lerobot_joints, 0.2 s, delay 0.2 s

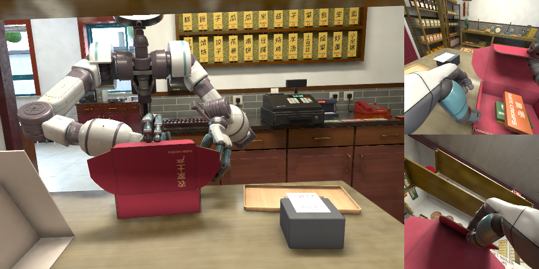R joints 83 26 -93 99 -54 -86 105, 820 18 217, 98 -8 -20, 20 -2 98, 0, tips 22 48 153, 30 66 154, 6 67 155. L joints 43 34 -22 113 28 -70 69, 746 168 96, 22 -53 -82, -92 -39 1, 59, tips 21 -18 153, 30 -98 154, 6 -98 155. Torso joints 499. Base. Camera 1620 1 386, -96 18 -19, 19 98 -4
{"right_j1.pos": 82.7, "right_j2.pos": 26.5, "right_j3.pos": -93.3, "right_j4.pos": 98.9, "right_j5.pos": -54.3, "right_j6.pos": -86.4, "right_j7.pos": 104.5, "right_grip.pos": 0, "right_thumb_x.pos": 21.7, "right_thumb_y.pos": 47.9, "right_thumb_z.pos": 153.0, "right_index_x.pos": 30.2, "right_index_y.pos": 66.0, "right_index_z.pos": 153.9, "right_middle_x.pos": 6.5, "right_middle_y.pos": 66.7, "right_middle_z.pos": 154.6, "left_j1.pos": 42.5, "left_j2.pos": 33.6, "left_j3.pos": -21.9, "left_j4.pos": 112.9, "left_j5.pos": 28.1, "left_j6.pos": -70.2, "left_j7.pos": 68.6, "left_grip.pos": 50, "left_thumb_x.pos": 21.5, "left_thumb_y.pos": -18.3, "left_thumb_z.pos": 153.3, "left_index_x.pos": 29.7, "left_index_y.pos": -98.0, "left_index_z.pos": 154.3, "left_middle_x.pos": 5.7, "left_middle_y.pos": -98.2, "left_middle_z.pos": 154.7, "t1.pos": 498.5, "forward.pos": 0.0, "left.pos": 0.0, "turn_left.pos": 0.0}

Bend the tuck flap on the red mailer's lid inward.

{"right_j1.pos": 84.7, "right_j2.pos": 27.5, "right_j3.pos": -90.4, "right_j4.pos": 103.5, "right_j5.pos": -43.4, "right_j6.pos": -84.9, "right_j7.pos": 98.9, "right_grip.pos": 0, "right_thumb_x.pos": 22.3, "right_thumb_y.pos": 50.3, "right_thumb_z.pos": 152.0, "right_index_x.pos": 30.1, "right_index_y.pos": 64.9, "right_index_z.pos": 153.4, "right_middle_x.pos": 6.4, "right_middle_y.pos": 65.7, "right_middle_z.pos": 154.1, "left_j1.pos": 42.4, "left_j2.pos": 33.6, "left_j3.pos": -22.1, "left_j4.pos": 112.8, "left_j5.pos": 27.6, "left_j6.pos": -69.7, "left_j7.pos": 68.3, "left_grip.pos": 43, "left_thumb_x.pos": 20.6, "left_thumb_y.pos": -22.4, "left_thumb_z.pos": 153.3, "left_index_x.pos": 29.7, "left_index_y.pos": -93.0, "left_index_z.pos": 154.3, "left_middle_x.pos": 5.7, "left_middle_y.pos": -93.1, "left_middle_z.pos": 154.7, "t1.pos": 497.8, "forward.pos": 0.0, "left.pos": 0.0, "turn_left.pos": 0.0}
